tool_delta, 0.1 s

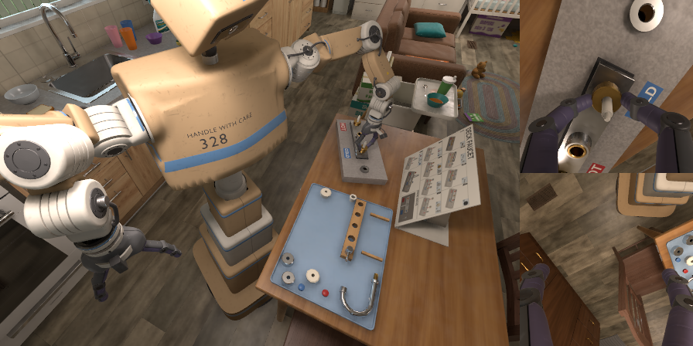R -247 499 173, 0 100 0, 83 0 56, 126, tips 0 -74 146, 0 74 147. L 472 820 861, 0 100 0, -93 0 -37, 29, tips 0 24 146, 0 -22 146. Base. Camera 1663, -2 76 65, 100 2 0

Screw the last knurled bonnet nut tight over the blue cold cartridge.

R500500500t500500500i500500500 L500501506500500500485t500483495i500525490 B500500500
